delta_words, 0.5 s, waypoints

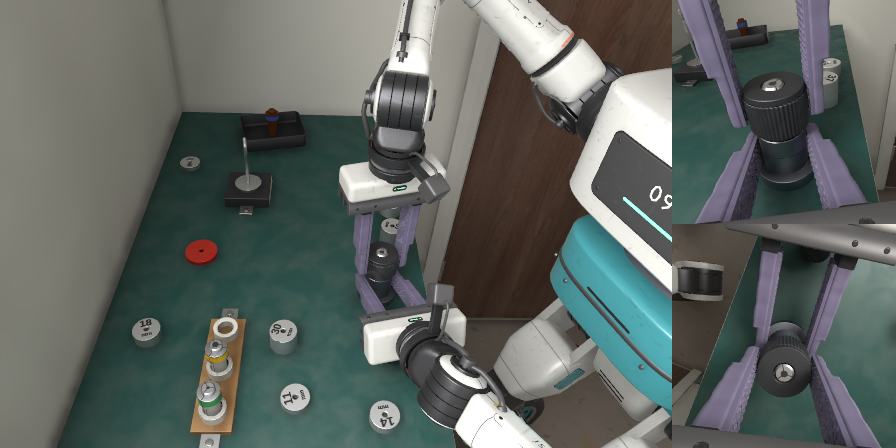R 88 553 530, 0 100 0, -96 0 -29, 49. L 88 600 531, -23 34 91, 97 0 24, 42. Base. Camera 1428, 3 67 74, 100 -4 0

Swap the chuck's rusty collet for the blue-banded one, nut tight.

R right 1 up 1 ccw 11 open 15 L up 1 close 10
